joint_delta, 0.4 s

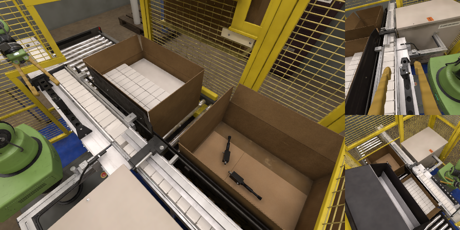R joints -33 -25 115 -42 110 -68, 318 -18 1046, 4 -72 -69, -100 -5 0, 69. Torso joints 137. Camera 310 -747 1515, 45 42 -79, 68 -73 0

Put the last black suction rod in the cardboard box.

R520526570498483483485
